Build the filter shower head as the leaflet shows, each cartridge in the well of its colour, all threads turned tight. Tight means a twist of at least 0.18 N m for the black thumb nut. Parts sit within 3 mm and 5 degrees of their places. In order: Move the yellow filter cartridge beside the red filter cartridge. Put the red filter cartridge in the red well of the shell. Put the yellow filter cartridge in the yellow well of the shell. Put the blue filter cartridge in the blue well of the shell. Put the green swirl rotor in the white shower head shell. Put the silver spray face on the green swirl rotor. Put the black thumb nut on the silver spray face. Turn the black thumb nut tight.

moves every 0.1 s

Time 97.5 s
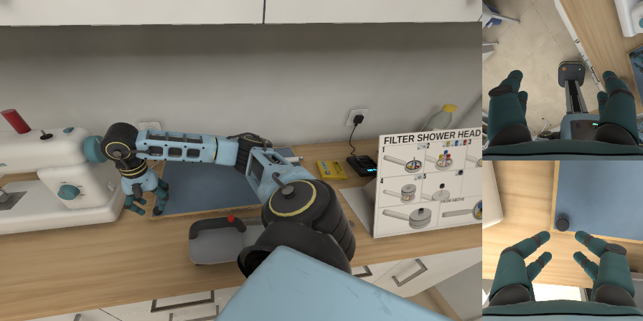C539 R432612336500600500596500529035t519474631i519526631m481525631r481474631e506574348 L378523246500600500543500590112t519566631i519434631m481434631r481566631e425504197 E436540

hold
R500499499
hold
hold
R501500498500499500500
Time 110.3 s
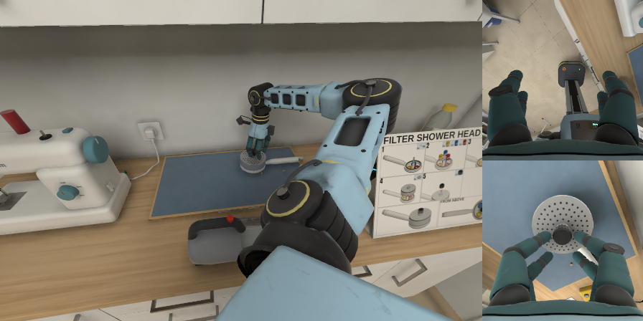C539 R514609396500600499538501592032t519476631i519524631m481524631r481476631e560538337 L377524246500600500543500590112t519566631i519434631m481434631r481566631e424505197 E436540

hold
hold
R500499498500499500500
hold
R500499499t500505500i500495500m500494500r500505500
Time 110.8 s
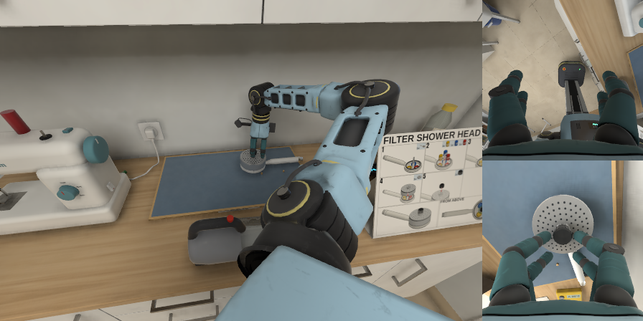C539 R515609397500600500517500599031t519476631i519524631m481524631r481476631e560538337 L377524246500600500543500590112t519566631i519434631m481434631r481566631e424505197 E436540

Rm500490500r500510500
Rt500505500i500495500m500495500r500504500
Rt500501500i500495500m500495500r500505500
Rt500502500i500498500m500499500r500501500
Rt500509497i500487496m500488496r500512496
Rt500516494i500477490m500479491r500521491
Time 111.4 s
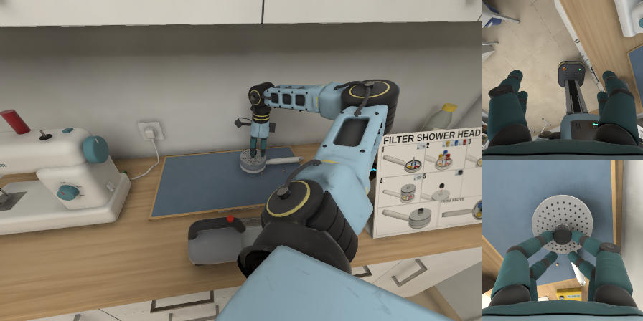C539 R515609397500600500517500599023t519480632i519519632m481515631r481485631e560538337 L377524246500600500543500590112t519566631i519434631m481434631r481566631e424505197 E436540

Rt500520491i500471485m500474486r500526486
R500499498500504500500m500481489r500519489
R499500495500524500500t500520492i500471486m500483491r500517491
R497501492500548501500i500471485
R495502490500565501500
